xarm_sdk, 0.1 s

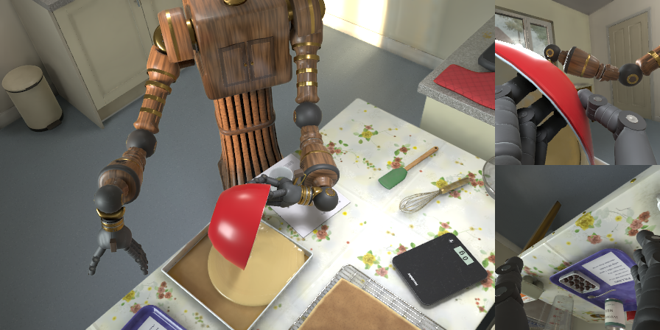R 703 -536 123, 31 -20 -93, 7 98 -18, 126, tips 0 -75 145, 23 74 147, 0 74 147, -23 74 147. L 606 -107 216, -21 -90 38, -97 16 -16, 1, tips 0 8 143, 23 -35 146, 0 -11 144, -23 1 143. Camera 1486 -218 1301, -66 8 -75, 23 97 -10
right.set_servo_cartesian([702.6, -535.9, 123.3, -168.9, 18.3, 179.4])
right.set_gripper_position(850)
right.move_thumb(0.0, -75.3, 145.1)
right.move_index(23.0, 73.6, 146.7)
right.move_middle(0.0, 73.6, 146.7)
right.move_ring(-23.0, 73.6, 146.7)
left.set_servo_cartesian([606.1, -106.6, 216.0, -23.4, -65.6, 102.2])
left.set_gripper_position(8)
left.move_thumb(0.0, 8.0, 142.5)
left.move_index(23.0, -34.8, 146.3)
left.move_middle(0.0, -11.0, 144.3)
left.move_ring(-23.0, 1.0, 143.1)

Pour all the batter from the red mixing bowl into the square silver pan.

right.set_servo_cartesian([702.2, -535.6, 123.8, -168.9, 18.3, 179.4])
left.set_servo_cartesian([605.5, -106.6, 217.1, -24.3, -65.1, 103.1])
left.set_gripper_position(0)
left.move_thumb(0.0, -13.8, 128.7)
left.move_index(23.0, -21.7, 144.2)
left.move_middle(0.0, -0.9, 139.5)
left.move_ring(-23.0, 6.1, 141.0)
